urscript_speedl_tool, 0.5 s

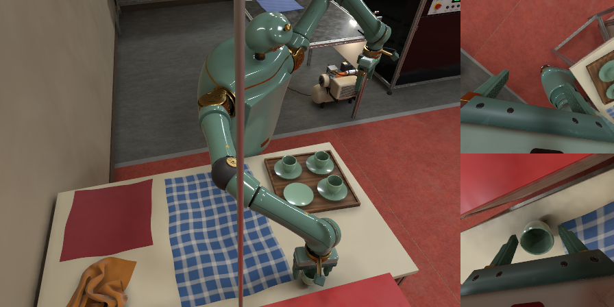R 218 933 453, 1 100 0, -100 1 -9, 82. L 545 744 1200, 0 100 0, -64 0 -77, 110. Base. Camera 1774, -2 69 72, 100 2 0

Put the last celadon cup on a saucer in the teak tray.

speedl(in_tool([0.000, 0.001, 0.000, 0.00, 0.00, 0.02]), a=5) # right
rq_move(142) # right
speedl(in_tool([0.000, 0.000, 0.000, 0.00, 0.00, 0.00]), a=5) # left
rq_move(0) # left
set_base([0.000, 0.000, 0.000])
